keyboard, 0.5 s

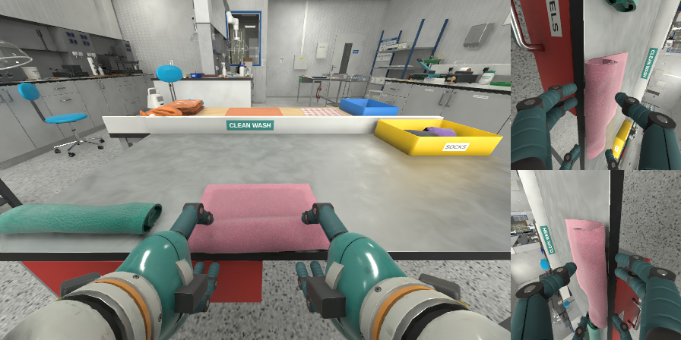R 81 230 174, -10 56 82, 0 83 -56, 56, tips 0 -37 146, 12 36 146, -12 36 147. L -74 232 175, 10 58 81, -1 -81 58, 55, tips 0 37 145, 12 -35 146, -12 -35 147. Base. Head 0 30. Camera 1063, 0 50 87, 100 0 0

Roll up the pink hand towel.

R> r2 w8 k9 L> r2 w6 k8
